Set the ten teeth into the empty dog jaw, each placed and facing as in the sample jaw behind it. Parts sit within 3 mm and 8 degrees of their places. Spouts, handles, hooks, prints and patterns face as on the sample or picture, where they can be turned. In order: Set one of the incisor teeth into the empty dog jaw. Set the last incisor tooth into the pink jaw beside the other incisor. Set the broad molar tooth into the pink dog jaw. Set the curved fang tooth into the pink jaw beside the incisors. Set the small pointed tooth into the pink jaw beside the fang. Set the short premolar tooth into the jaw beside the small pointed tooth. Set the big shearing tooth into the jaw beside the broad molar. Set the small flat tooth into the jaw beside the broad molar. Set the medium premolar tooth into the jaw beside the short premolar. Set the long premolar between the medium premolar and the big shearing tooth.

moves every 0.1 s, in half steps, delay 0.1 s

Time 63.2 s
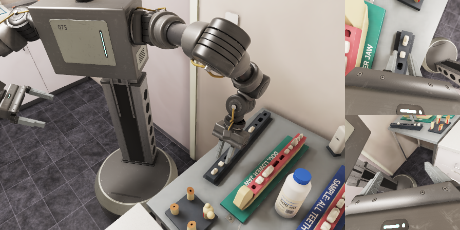C541 R387628407584552514507515401110e282615432 L532675386478594475425500566028e521562376

hold
hold
hold
L501516497
L501532497
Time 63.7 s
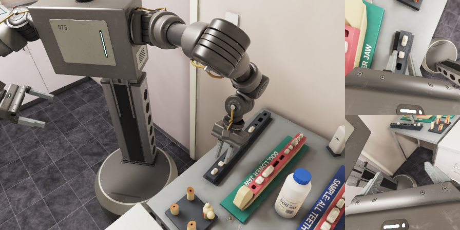C541 R387628407584552514507515401110e282615432 L532675386478594475425500566028e520563376

L502534499
L500524500
L501512502
hold
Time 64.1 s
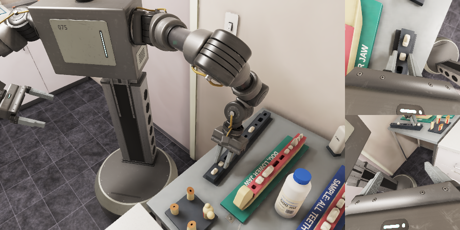C541 R387628407584552514507515401110e282615432 L532681386478594475425500566028e522568376

hold
L500498500502500499472
hold
hold
